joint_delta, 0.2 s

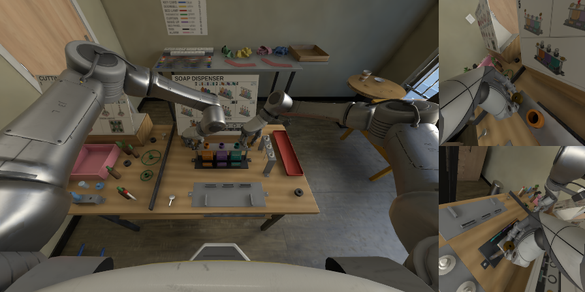R joints 70 52 -87 75 -49 60 90, 601 -145 141, 0 0 -100, -32 95 0, 16, tips 16 35 134, 27 68 135, 6 66 135, -11 46 60. L joints 94 30 -107 86 -101 90 -32, 587 121 139, -2 3 -100, -31 -95 -2, 7, tips 17 -38 133, 28 -71 136, 6 -51 129, -11 -46 61. Torso joints 794. Base. Head 0 50. Camera 133 -1 688, 64 0 -77, 0 -100 0

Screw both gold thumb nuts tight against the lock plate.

R500500499501499498502485t502528489i496486495m500488495r500499501 L498500502495501498499493t503475490i495521493m500501499r500501500 B500500500 E500500
